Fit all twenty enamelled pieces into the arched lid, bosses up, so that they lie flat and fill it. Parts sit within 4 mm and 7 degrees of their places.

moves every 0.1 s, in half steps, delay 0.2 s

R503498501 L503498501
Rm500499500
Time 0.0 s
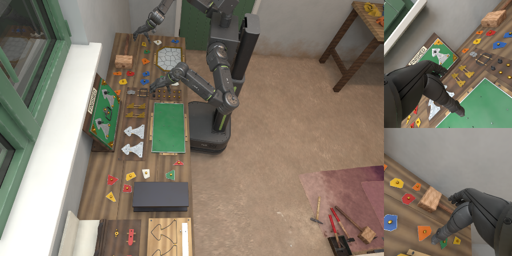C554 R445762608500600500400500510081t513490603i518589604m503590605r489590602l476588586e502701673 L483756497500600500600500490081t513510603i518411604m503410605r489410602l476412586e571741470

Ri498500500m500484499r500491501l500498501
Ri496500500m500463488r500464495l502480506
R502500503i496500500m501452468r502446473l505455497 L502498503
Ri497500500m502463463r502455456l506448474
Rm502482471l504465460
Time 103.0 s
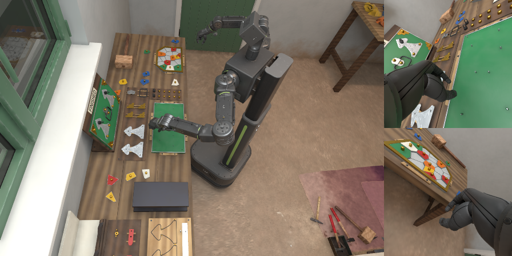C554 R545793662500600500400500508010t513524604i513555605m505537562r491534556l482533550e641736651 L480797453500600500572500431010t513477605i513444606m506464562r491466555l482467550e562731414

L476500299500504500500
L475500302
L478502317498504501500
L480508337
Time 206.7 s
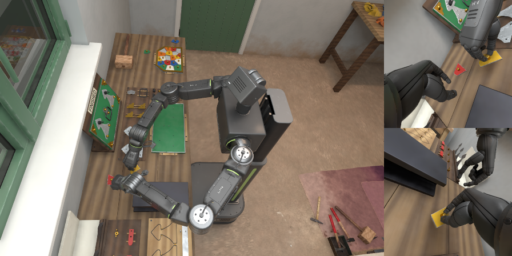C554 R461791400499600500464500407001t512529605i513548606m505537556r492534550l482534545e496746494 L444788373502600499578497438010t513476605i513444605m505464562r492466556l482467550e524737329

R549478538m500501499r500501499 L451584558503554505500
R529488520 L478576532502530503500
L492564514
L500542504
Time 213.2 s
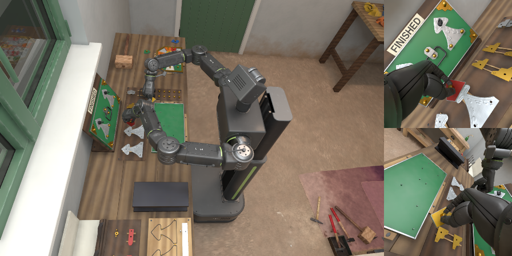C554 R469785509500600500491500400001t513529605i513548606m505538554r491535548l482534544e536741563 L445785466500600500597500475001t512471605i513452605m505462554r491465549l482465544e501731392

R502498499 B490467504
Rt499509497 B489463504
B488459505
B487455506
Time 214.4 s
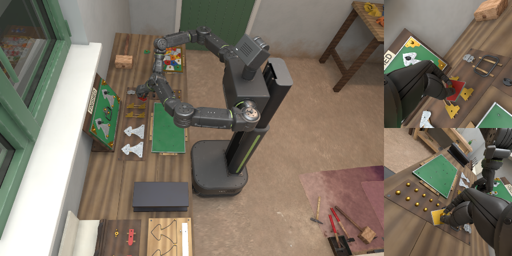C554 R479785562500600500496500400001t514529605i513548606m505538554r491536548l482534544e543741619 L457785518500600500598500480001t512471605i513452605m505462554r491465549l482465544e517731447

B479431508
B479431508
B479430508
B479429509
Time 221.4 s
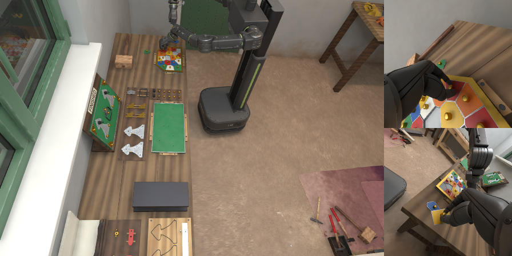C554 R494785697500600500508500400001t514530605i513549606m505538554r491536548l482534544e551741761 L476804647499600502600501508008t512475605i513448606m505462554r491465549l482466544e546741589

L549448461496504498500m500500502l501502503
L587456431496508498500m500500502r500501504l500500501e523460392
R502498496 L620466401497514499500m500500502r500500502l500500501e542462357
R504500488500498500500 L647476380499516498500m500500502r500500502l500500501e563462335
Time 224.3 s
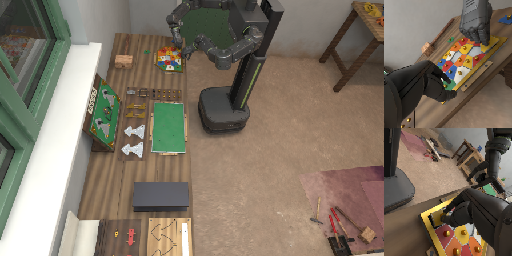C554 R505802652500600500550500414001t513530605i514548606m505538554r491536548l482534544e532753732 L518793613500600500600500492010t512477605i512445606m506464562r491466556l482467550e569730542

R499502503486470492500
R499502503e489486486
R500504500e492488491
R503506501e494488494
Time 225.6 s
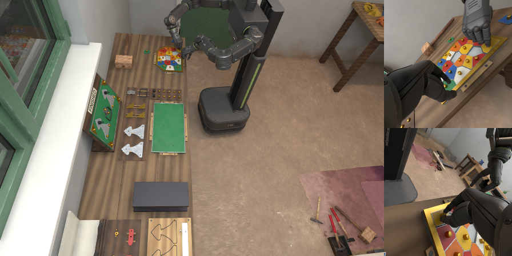C554 R506803652504600494562492422001t513529605i514548606m505538554r491536548l482534544e530750730 L518793613500600500600500492010t512477605i512445606m506464562r491466556l482467550e569730542

Rt500499500i500502500
Rt500498500i500502500
R500496500501500502500t500497500i500503500
R500486500504502502500t500494499i499507499m500500502r500500501l500500501
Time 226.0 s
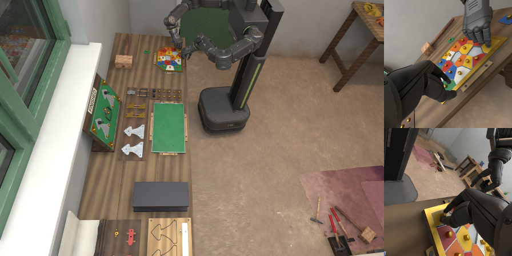C554 R506804653505600493563491423004t513527605i514550606m505538554r491536548l482534544e530751730 L518793613500600500600500492010t512477605i512445606m506464562r491466556l482467550e569730542

R496474498505504504500t500496500i499505499m500501503r500500503l500500503
R478462495508518505500t499498500i499503499m500499505r500499503
R453458491510538505500m500500503r501497504
R412466483510568505500t500501500m500500502r500498503l500500501
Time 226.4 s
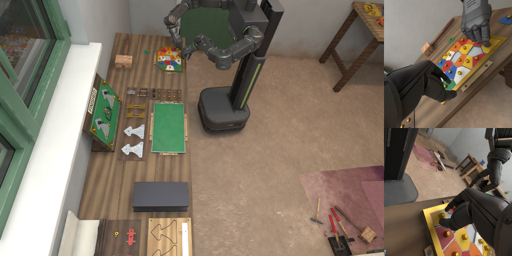C554 R504800652503600496560495420011t513523605i513556605m505537558r491535551l481534547e530749730 L518793613500600500600500492010t512477605i512445606m506464562r491466556l482467550e569730542

R376480477508592505500m500500502r500499503l500500501e485474476
R348490473505612504500l500500501
R331494472502622503500l500500501
R324496472501628502500m500500502r500500501
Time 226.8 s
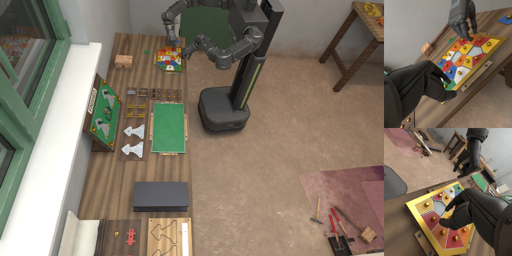C554 R488797650501600500525500403010t513523605i513556605m506537560r491533554l481534548e528745727 L518793613500600500600500492010t512477605i512445606m506464562r491466556l482467550e569730542

R325496471499628503500r500500501
R335498472499620503500e478478394
R355504473499606505500m500499501l501499502
R393520481499578505500
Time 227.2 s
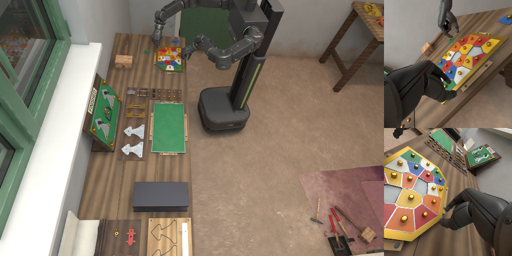C554 R458797645502600501453502412010t513523605i513556605m506537562r491533555l481534548e524742715 L518793613500600500600500492010t512477605i512445606m506464562r491466556l482467550e569730542

R430540489499552505500
R465552496500528504500
R486554499
R497540499
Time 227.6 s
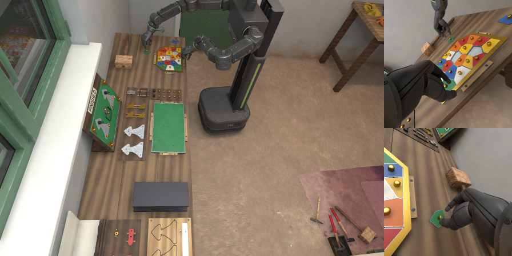C554 R447802643501600500430500428010t513523605i513556605m506536562r491533555l482533550e523743701 L518793613500600500600500492010t512477605i512445606m506464562r491466556l482467550e569730542

hold
hold
hold
R504498502
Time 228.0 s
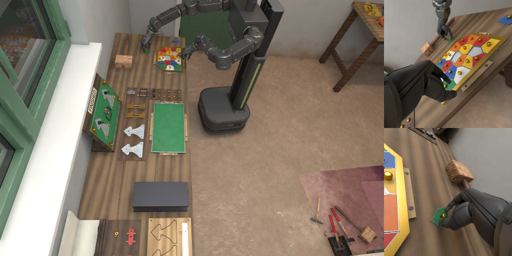C554 R446807642500600500429500430010t513523605i513556605m506536562r491533555l482533550e523746698 L518793613500600500600500492010t512477605i512445606m506464562r491466556l482467550e569730542

hold
Rt500503500i500497500
Rt500505500i500495500
R504498502t500505500
Rt500505500i501495500
Rt500505500i501495500
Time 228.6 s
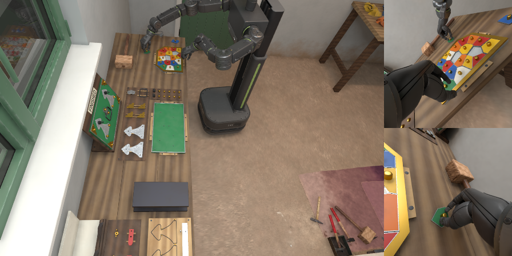C554 R446807643500600500429500430004t513527605i513552605m506536562r491533555l482533550e523746698 L518793613500600500600500492010t512477605i512445606m506464562r491466556l482467550e569730542

Rt500505500i501495500
Rt500503499i500496499
Rt501507497i501492497m500500498r500501498l500500498
R504496502m500500497r500500497
R505480501t501511497i502491497
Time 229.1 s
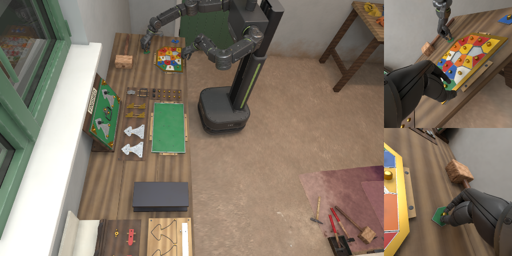C554 R446807643500600500429500430001t513529605i513549606m506536562r491533555l482533550e523746698 L518793613500600500600500492010t512477605i512445606m506464562r491466556l482467550e569730542

R510460501m500500497r500500498l501500498
R533442501500498500500m500500497r500500498
R562436502500494500500i501491497r500500498l501500498
R610450503500488500500e503444608
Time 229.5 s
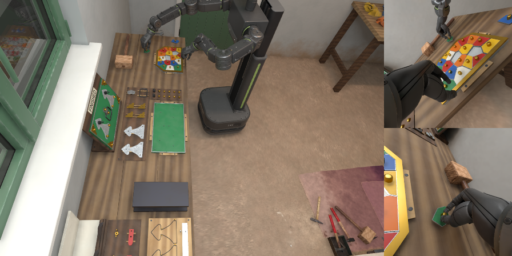C554 R447803643500600500429500430000t513530605i514549606m506536558r492533552l482533547e523744702 L518793613500600500600500492010t512477605i512445606m506464562r491466556l482467550e569730542

R655470504500484500500t501509497m500500497r500501498l500500498
R690488504499482498500
R707498505499480498500
R699500503498480497500e527482587
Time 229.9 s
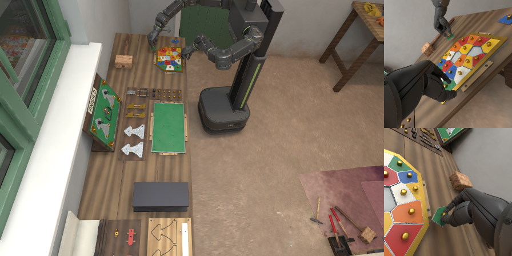C554 R466797643499600501434500425000t513530605i514549606m506536555r492534550l482533545e524735720 L518793613500600500600500492010t512477605i512445606m506464562r491466556l482467550e569730542

R678504504501480497500
R633512503m500501499r500501499l500501499
R588522503501490497500
R548526501
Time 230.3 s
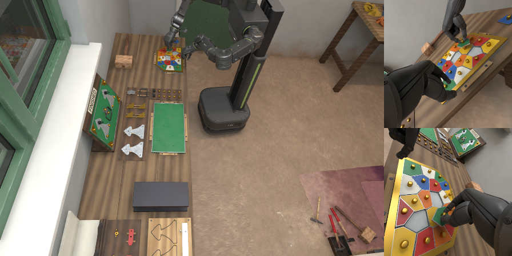C554 R494797643499600500441500419000t513530605i514549606m506537554r492534549l482534545e528734732 L518793613500600500600500492010t512477605i512445606m506464562r491466556l482467550e569730542

R523526500
R510518501
hold
hold
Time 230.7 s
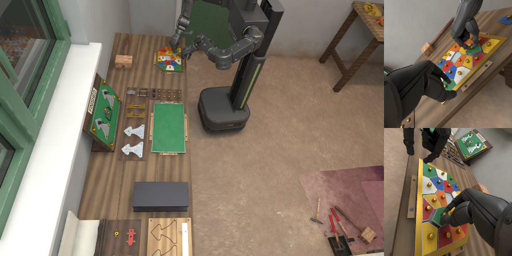C554 R499801643500600500443500418000t513530605i514549606m506537554r492535549l482534544e529736733 L518793613500600500600500492010t512477605i512445606m506464562r491466556l482467550e569730542

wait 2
R502500499499500498500
R501500502
R501502502
R501504502
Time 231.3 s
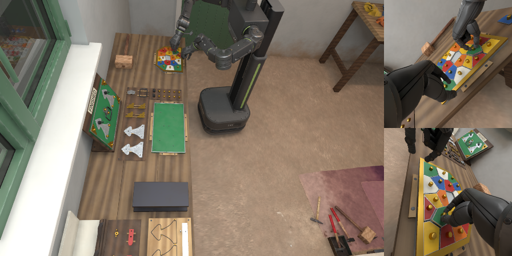C554 R500802643500600500443500418000t513530605i514549606m506537554r492535549l482534544e529736733 L518793613500600500600500492010t512477605i512445606m506464562r491466556l482467550e569730542

R503506501
R502508499
R502506499
R502506499
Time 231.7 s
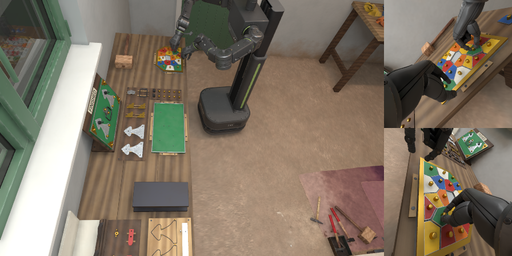C554 R500803644501600500443500418000t513530605i514549606m506537554r492535549l482534544e529737733 L518793613500600500600500492010t512477605i512445606m506464562r491466556l482467550e569730542

hold
hold
hold
hold
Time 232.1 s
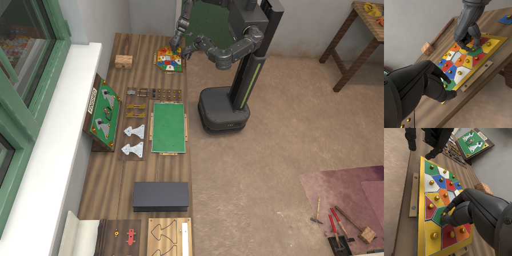C554 R499804643501600500443500418000t513530605i514549606m506537554r492535549l482534544e529737733 L518793613500600500600500492010t512477605i512445606m506464562r491466556l482467550e569730542

R503500501498500501500t501505499i501495499
R504500502t500499500i500499500
Ri500501500
R503500501499500503500t500498500i500502500
Rt500498500i500502500
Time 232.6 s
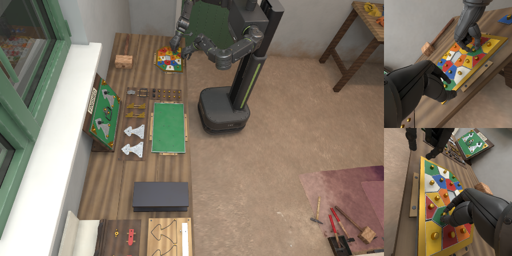C554 R500804643500600499443500418002t513529605i514550606m506537554r492535549l482534544e529738733 L518793613500600500600500492010t512477605i512445606m506464562r491466556l482467550e569730542

R501496502t500497500i499503500
R501486502t500495500i499504500m500500502r500500502l500499502
R501472509500504500500i499503499m500500504l501498502
R500460531500520500500r500499505l500499504
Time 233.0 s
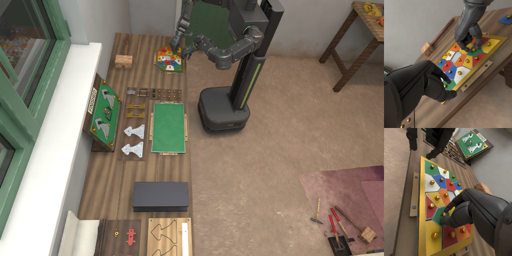C554 R500804644499600499443499418007t513526605i513553606m506537554r492535549l482534544e529738733 L518793613500600500600500492010t512477605i512445606m506464562r491466556l482467550e569730542

R499456564502542499500t500499500m500498504
R497468614502574499500m500499504r500499504l500500503e543490579
R494482656502602499500m499500504e558498591
R492494676500614500500r500500502e567504595
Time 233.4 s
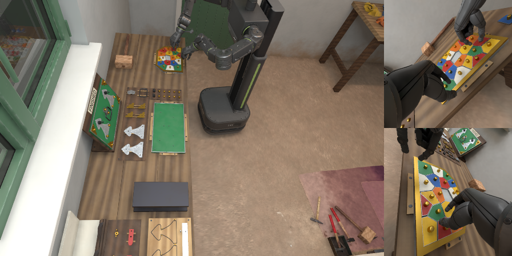C554 R499798651500600500430500429010t513523605i513555605m506536559r492534554l482533548e532736740 L518793613500600500600500492010t512477605i512445606m506464562r491466556l482467550e569730542

R492502668500612500500l500500501e563508581
R496524631500588500500m500500501e546514552
R496544586500560500500
R499556545
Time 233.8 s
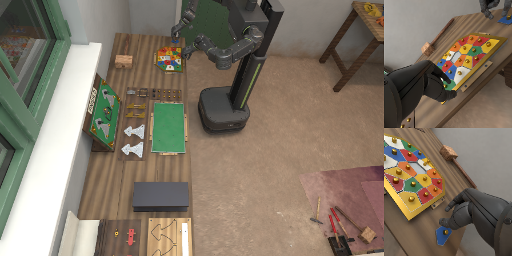C554 R498798677500600499402500478010t513523605i513555605m505537562r492534555l482533550e542737753 L518793613500600500600500492010t512477605i512445606m506464562r491466556l482467550e569730542

R501554521503514501500
R502538508
hold
hold
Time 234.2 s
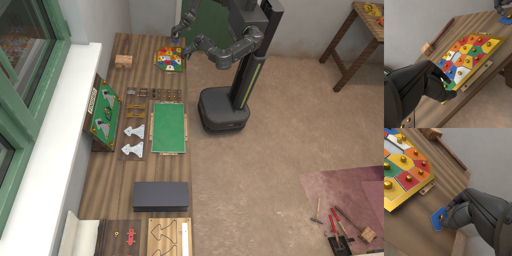C554 R498807683500600500400500492010t513523605i513555605m505536562r492534556l482533550e544740754 L518793613500600500600500492010t512477605i512445606m506464562r491466556l482467550e569730542

hold
hold
Rt500505499i500498500
Rt500507499i500496500
R502498499
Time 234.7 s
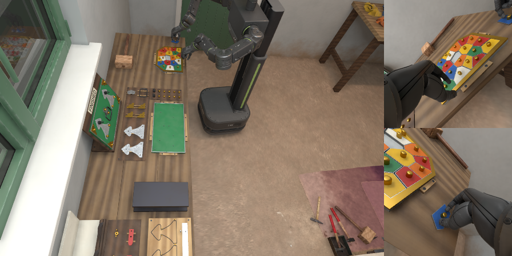C554 R498807683500600500400500492009t513524605i513555605m505536562r492534556l482533550e544740754 L518793613500600500600500492010t512477605i512445606m506464562r491466556l482467550e569730542

Rt500504500i501496500
Rt500503500i501496500
Rt500503500i501496500
Rt500502499i500498499
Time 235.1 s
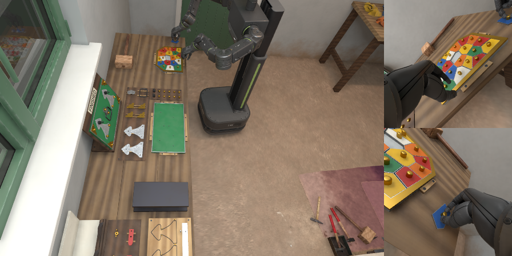C554 R498807683500600500400500492002t513529605i514551606m505536562r492534556l482533550e544740754 L518793613500600500600500492010t512477605i512445606m506464562r491466556l482467550e569730542

Rt500506498i500494498m500500498r500500498l501500499
R502496499t501507497m500500497l501500498
R502480499i501493498r500500497
R501462495500496500500m500500497l501500498
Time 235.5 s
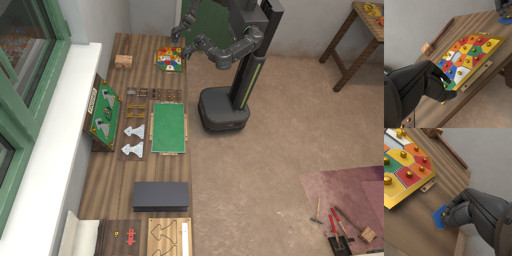C554 R498807683500600500400500492000t513530604i513550605m505537560r492534554l482533549e544740754 L518793613500600500600500492010t512477605i512445606m506464562r491466556l482467550e569730542

R499444482500482500500m500500497r500500498l500500498
R496438463500462500500r500500498
R489452432500432500500m500500497r500500498l500500498e482470485
R484470404500404500500
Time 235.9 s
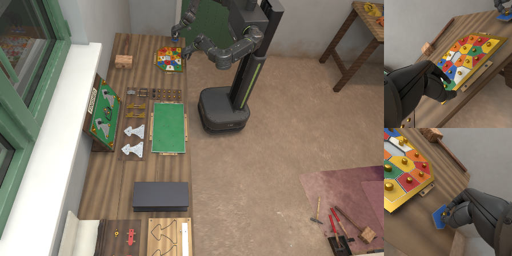C554 R497799679500600500402500481000t513530604i513550605m505537557r492534552l482533547e544738754 L518793613500600500600500492010t512477605i512445606m506464562r491466556l482467550e569730542

R479486384500382500500m500500498r500500498l500501498
R475492375498372501500
R474494368497366502500
R471494368497366502500
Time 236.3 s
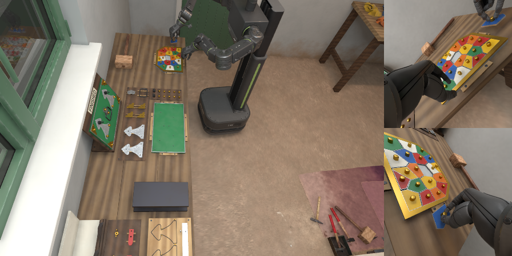C554 R494797665501600502424502435000t513530604i513550605m505537555r492534550l482534545e538734748 L518793613500600500600500492010t512477605i512445606m506464562r491466556l482467550e569731542

R470494366497366502500t500506499m500501499r499501499l500501499
R472494365496366500500
R478496371493374500500
R484498386493386500500e468550328
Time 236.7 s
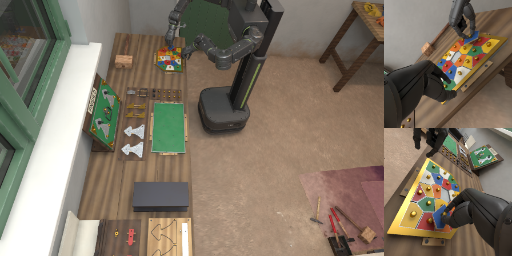C554 R488797643500600503494503400001t513530604i513550605m505538554r491535549l482535544e527736729 L518793613500600500600500492010t512477605i512445606m506464562r491466556l482467550e569731542

R493508415493416500500e483536356
R500518446496444500500e493522396
R502526473
R501526490
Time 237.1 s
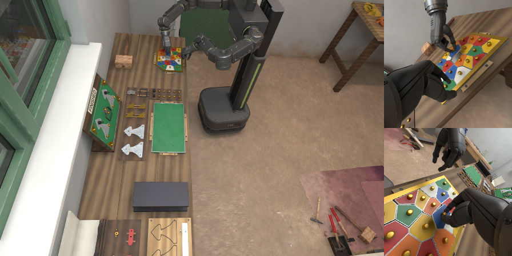C554 R487799629501600500538500408001t513530604i513550605m505538554r491535548l482535544e523743706 L518793613500600500600500492010t512477605i512445606m506464562r491466556l482467550e569730542

hold
hold
R501502502
hold
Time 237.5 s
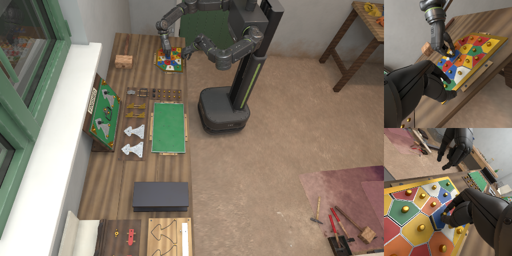C554 R487802628500600500541500409001t513530604i513550605m505538554r491535548l482535544e523744703 L518793613500600500600500492010t512477605i512445606m506464562r491466556l482467550e569731542

hold
R501500502500496500500
R500502504499494498500
hold
R502504503
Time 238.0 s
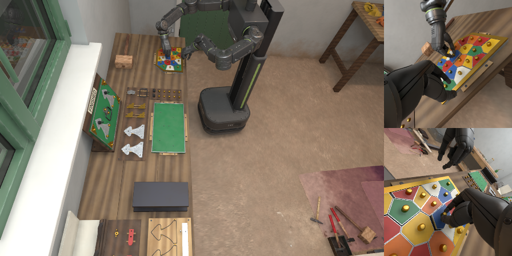C554 R486802628500600500542500409001t513530604i513550605m505538554r491535548l482535544e523745702 L518793613500600500600500492010t512477605i512445606m506464562r491466556l482467550e569731542

R503506501
R503508501
hold
R503506501
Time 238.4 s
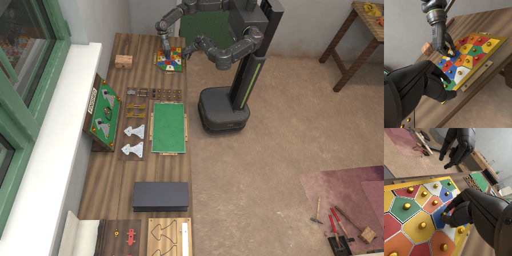C554 R486803629501600500543499410001t513530604i513550605m505538554r491535548l482535544e523746702 L518793613500600500600500492010t512477605i512445606m506464562r491466556l482467550e569731542

hold
hold
hold
hold
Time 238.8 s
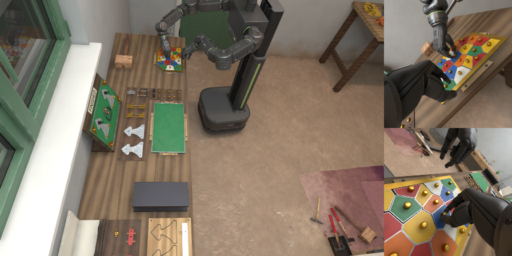C554 R486804629501600500543499410001t513530604i513550605m505538554r491535548l482535544e523746701 L518793613500600500600500492010t512477605i512445606m506464562r491466556l482467550e569731542

R501498502500498500500t500503499i500497499 Lt500504500i500496500
R501500502t500501500i500499500 Lt500509500i500490500
Rt500499500i500501500 Lt500514500i500485500
Rt500498500i500502500 Lt500517500i500483500
Rt500498500i500502500 Lt500514499i500487499
R503496501t500497500i500503500
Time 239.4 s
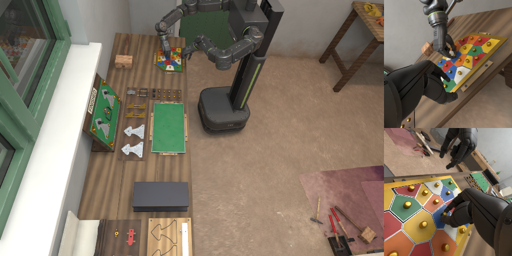C554 R486804629501600500544499410003t513529605i513551605m505538554r491535548l482535544e523746701 L518793613500600500600500492025t512487605i512434606m506464562r491466556l482467550e569731542

R503480501t500491500i500508500m500500502r500500502l500500501
R507458503t500486500i499513500m500498504r500499504l500500503 Li500499500
R519428512t500482500i499517500m500498504r500499503l500499503
R538402524499500503500t500481500i500518500m500500505
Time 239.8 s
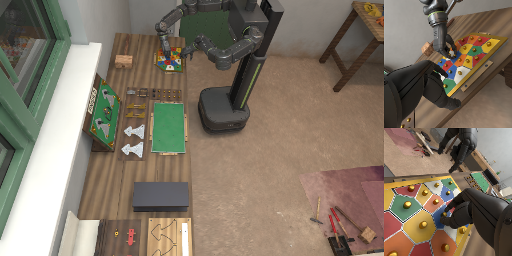C554 R486803629501600500544499410011t513524605i513556605m505538555r491535549l482535544e523745701 L518793613500600500600500492041t512498604i512424605m506464562r491466556l482467550e569731542

R563388541m500500505r500500502l501498503e502440592
R586388557i500507500e509434611
R598398565m500500502 Le498496501
R597412563r500500502l500500502e521454600
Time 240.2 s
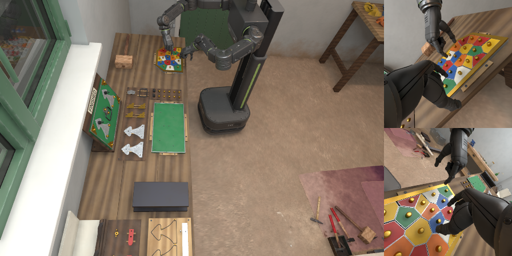C554 R493786633499600499544500410040t513503605i513576606m505536562r491534553l482533548e523737714 L518793613500600500600500492042t512498604i512423605m506464562r491466556l482467550e569730542

R576434548501500497500e521470574
R552458532e514482543
Rr500500501e506492517
R513490506
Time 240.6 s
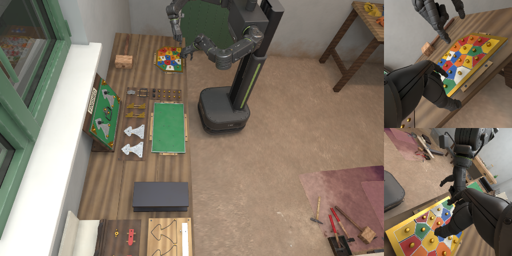C554 R506775641499600499544500410042t513502605i512577606m505537562r491534555l482533550e526730728 L518793613500600500600500492042t512498604i512423605m506464562r491466556l482467550e569730542

hold
hold
hold
L506492494
